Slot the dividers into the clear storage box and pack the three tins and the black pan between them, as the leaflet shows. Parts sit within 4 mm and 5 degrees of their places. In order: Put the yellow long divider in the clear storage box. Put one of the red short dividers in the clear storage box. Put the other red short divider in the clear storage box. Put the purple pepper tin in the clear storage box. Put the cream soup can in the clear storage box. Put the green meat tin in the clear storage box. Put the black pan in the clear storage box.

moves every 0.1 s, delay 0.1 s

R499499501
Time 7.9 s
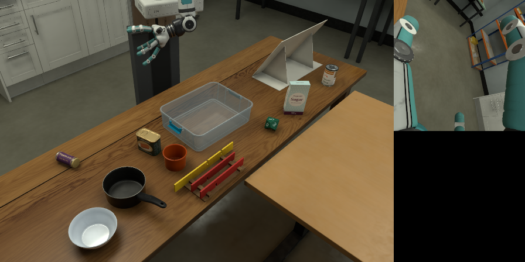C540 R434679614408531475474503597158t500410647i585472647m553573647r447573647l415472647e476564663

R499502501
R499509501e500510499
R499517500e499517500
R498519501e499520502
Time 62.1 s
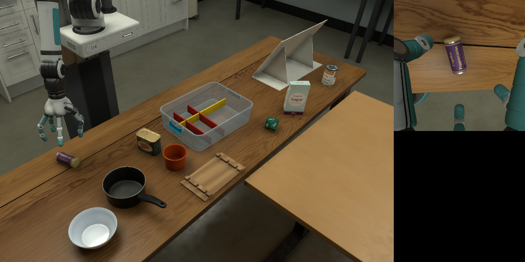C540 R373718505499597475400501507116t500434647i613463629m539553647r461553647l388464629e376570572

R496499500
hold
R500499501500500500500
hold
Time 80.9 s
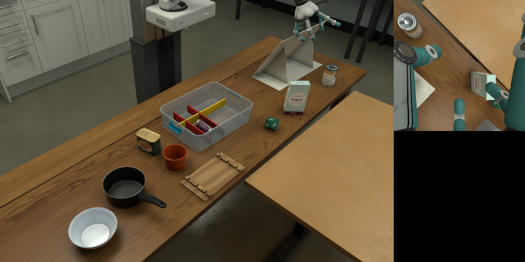C540 R638668628547586479426526438085t500449647i611464631m529541647r470541646l387463629e524569677

B510562500
B509558500
B508554500
B508549500
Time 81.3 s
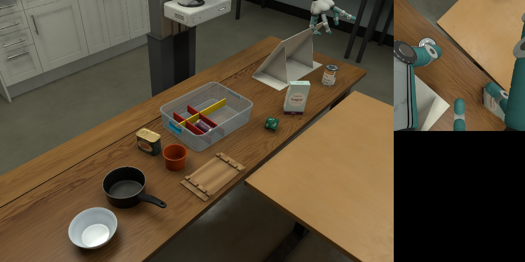C540 R660668644547586479426526438085t500449647i611464631m529541647r470541646l387463629e546569693

B507543500
B506537501
B505532500
B504526500
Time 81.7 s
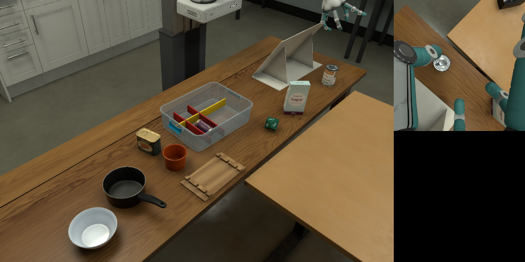C540 R675668656547586479426526438085t500449647i611464631m529541647r470541646l387463629e561569705

B503519500
B502512500
hold
hold
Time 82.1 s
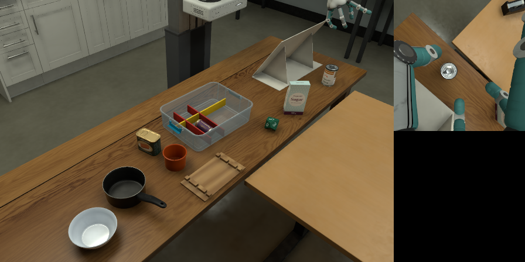C540 R682668661547586479426526438085t500449647i611464631m529541647r470541646l387463629e568569710

hold
hold
hold
R499510500501500502500
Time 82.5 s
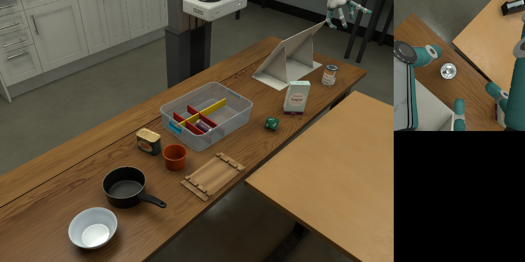C540 R682668661547586479426526438085t500449647i611464631m529541647r470541646l387463629e568569710

R498521499502500505500
R498533498503500507500
R498541498504500508500
R498546498504500509500
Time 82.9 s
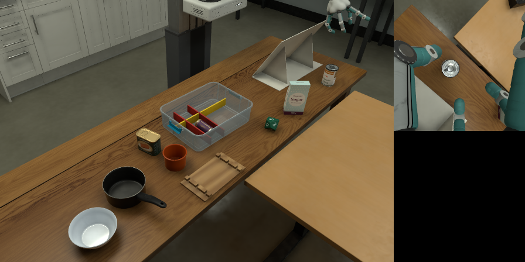C540 R682676661542589482424523439085t500449647i611464631m529541647r470541646l387463629e573573708

R498548499504500510500
R498548499505500510500
R498548499505500510500
R498545498504500510500
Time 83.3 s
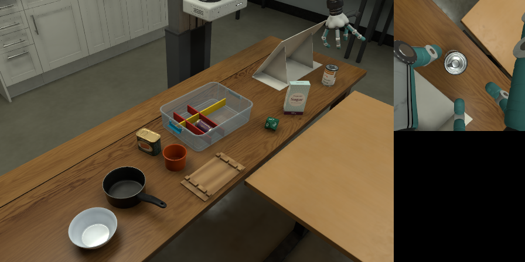C540 R682697660528595488422515440085t500449647i611464631m529541647r470541646l387463629e583586703

R498540499504500509500
R498530499503500507500
R498521499502500505500
R498510500
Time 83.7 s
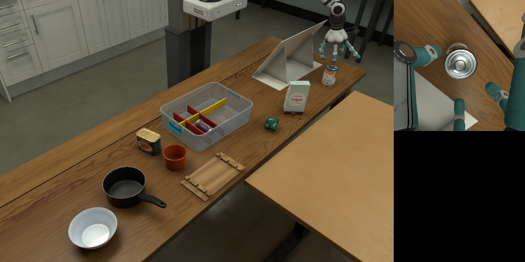C540 R681715660515599493420508440085t500449647i611464631m529541647r470541646l387463629e591600700

hold
R499498500
hold
R499500499501500500500
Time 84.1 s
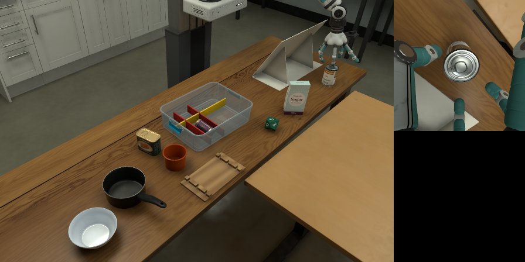C540 R681718660513599494420507441085t500449647i611464631m529541647r470541646l387463629e592603699

R500505498502501503500
R501511496504502507500
R502518496504503508500
R502522496504503507500
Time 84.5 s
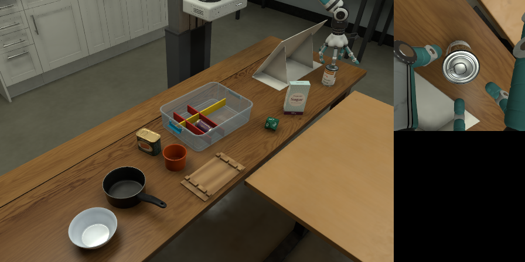C540 R681720659508600497419504442085t500449647i611464631m529541647r470541646l387463629e594609698

R500522498502501505500
R498519499
R498510501500500500500
hold
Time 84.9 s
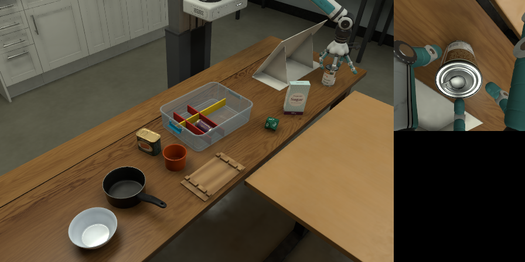C540 R682730658500600500417500444085t500449647i611464631m529541647r470541646l387463629e598623696

R499499500
hold
Rt500502500m499498500r501499500
Rt500505500m497496500r503496500
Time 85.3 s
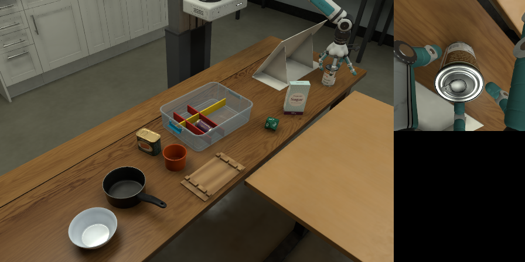C540 R682731658500600500417500444085t500449647i611464631m529541647r470541646l387463629e598624696

Rt500505500m497496500
Rt500505500m497495500r503496500
Rt500505500m497495500r503496500
Rt500505500m497495500r503496500
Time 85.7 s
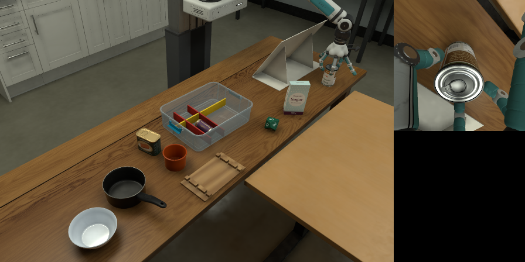C540 R682731658500600500417500444074t500455647i611464631m526536647r473537646l387463629e598624696

R498498500500501499500t500505500m497495500r503496500
Rt500505500m497496500r502496500
Rt500505500m497496500r503496500
Rt500505500m497495500
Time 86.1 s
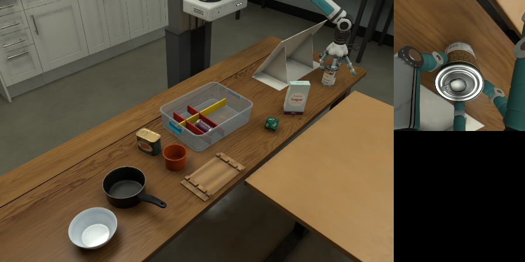C540 R682731658501600500417501445062t500461647i611464631m523531647r476532646l387463629e597623696

Rt500500499m500499500r503497501
Rt500509497i501500499m495493497r504494498l502501502
Rt500518493i498500502m490486494r509488495l506502505
Rt500525489i495501504m486481490r512483491
Ri493502505l506502505
Rt500524490i494502505m487481491r512483492l506502505
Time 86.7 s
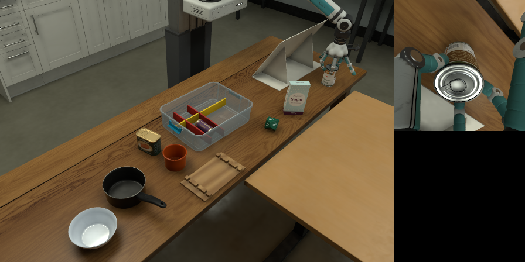C540 R682731658501600500417501445058t500463646i608465633m521530647r478530646l392465633e597623696

Ri494502505l506502505
Ri494502504l506502504
Ri497501502l506502504
R498496500i498501501l507502504
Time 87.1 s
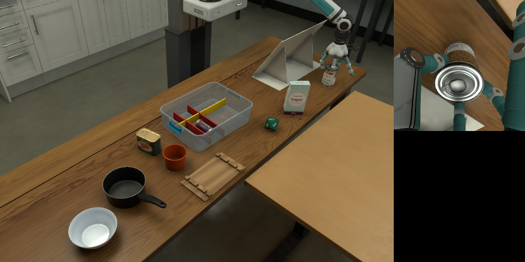C540 R682731658501600500417501445057t500464646i601467639m521530647r478530646l398467638e597623696

R498486500i496501502l507502504
R499473500t500524489l507502504
R501459499500499500500i496502503l506502503
R503450497500497500500i496502502
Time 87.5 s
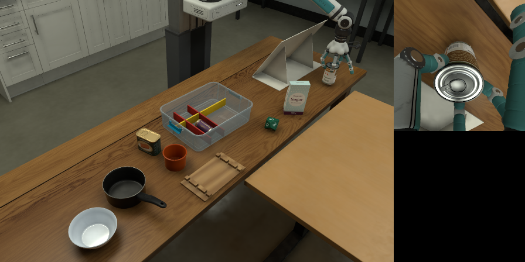C540 R682726658501600500417501445057t500464646i596468642m521530647r478530646l406469643e597619696

R508446494500493500500
R510446493500490500500i499500500
R501447497500489500500i498501501
R489446502500490500500i497501501
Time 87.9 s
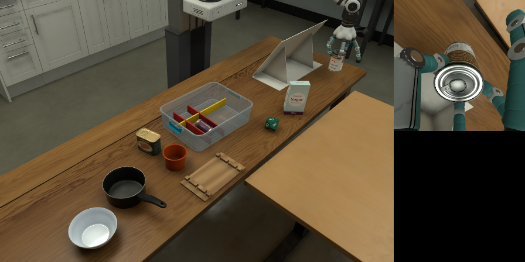C540 R685705656501600500422501437057t500464646i592470644m521530647r478530646l410471645e595613697

R480446507500491500500
R475449510500492500500
R470453512500493501500
R466457514500493501500
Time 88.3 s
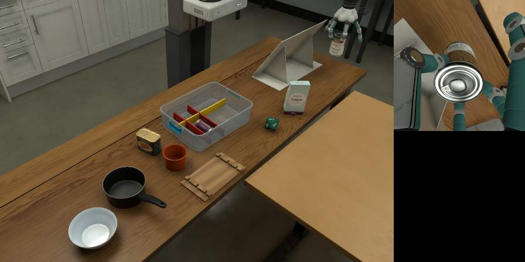C540 R679683658501600500432501427057t500464646i589471645m521530647r478530646l410471645e588595700

R461462516501493501500
R458465518501494500500
R456469519500494500500
R454472520500494501500
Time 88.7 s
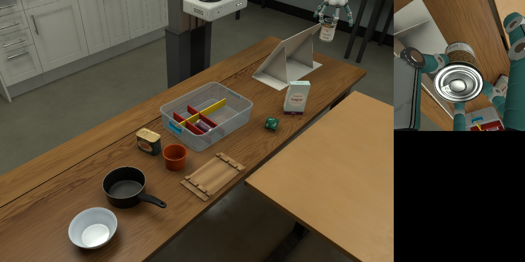C540 R663667665501600500439501421057t500464646i589471645m521530647r478530646l410471645e574575706

R453476520501494501500
R453478520501495501500
R455480519500496501500
R459483518500496501500
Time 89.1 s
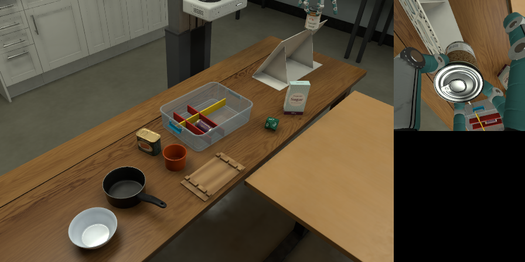C540 R644657673501600500447501416057t500464646i589471645m521530647r478530646l410471645e556561714

R467487514501496501500
R476491510501497501500
R487495505t500524490m488481491r512482491
R494497502
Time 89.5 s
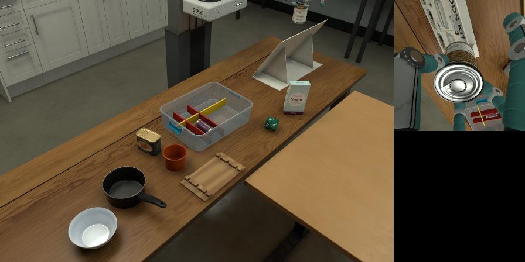C540 R630652679500600500451501413057t500464646i589471645m521530647r478530646l410471645e543554720

hold
hold
hold
B499497500
